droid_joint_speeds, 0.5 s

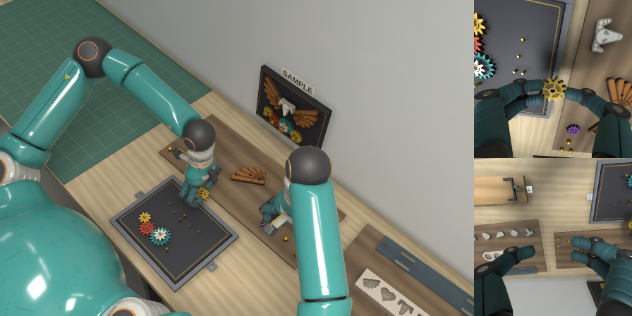R joints 148 93 -78 106 121 -114 -39, 422 -304 250, 0 -1 -100, 0 100 -1, 50, tips 0 -34 131, 12 33 132, -12 33 132. L joints 149 44 -100 104 -63 73 90, 443 -15 68, 0 0 -100, 99 11 0, 28, tips 0 25 130, 12 -20 130, -12 -20 131. Torso joints 317. Base. Camera 11 -517 1074, 46 41 -79, 71 -71 4

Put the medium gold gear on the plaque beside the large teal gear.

[0.00, 0.00, 0.00, 0.00, 0.00, 0.00, 0.00, 0.60, 0.000, 0.000, 0.000, 0.000, 0.000, 0.000, 0.000, 0.000, 0.000, 0.13, -0.23, 0.21, 0.54, -0.04, -0.17, 0.64, 0.89, 0.000, 0.000, 0.000, 0.000, 0.000, 0.000, 0.000, 0.000, 0.000, 0.001, 0.000, 0.000, 0.000]
